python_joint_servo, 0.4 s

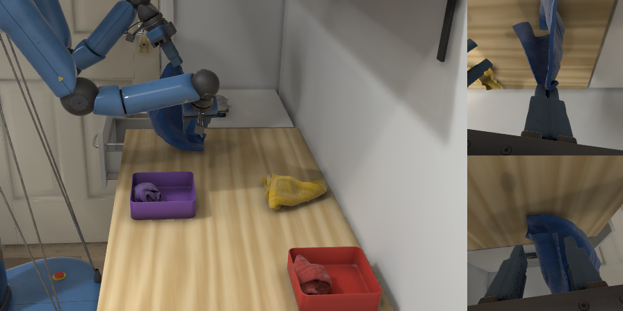R joints -4 23 78 42 -99 -85, 559 -35 935, -7 65 -75, -99 -11 0, 48. L joints -10 9 131 1 -109 -5, 511 133 1073, 50 -11 -86, 27 96 3, 3. Torso joints 736. Base. Camera 453 -1630 1590, 13 89 -43, 99 -12 3
right.servo_j([-0.071, 0.405, 1.353, 0.728, -1.734, -1.479])
right.gripper.move(0.048)
left.servo_j([-0.180, 0.152, 2.286, 0.020, -1.903, -0.092])
left.gripper.move(0.003)
torso.move(0.736)
base.move(0.000, 0.000, 0.000)

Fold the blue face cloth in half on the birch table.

right.servo_j([-0.099, 0.458, 1.227, 0.735, -1.719, -1.568])
left.servo_j([-0.179, 0.141, 2.305, 0.019, -1.913, -0.092])
left.gripper.move(0.000)
base.move(0.000, 0.000, 0.001)
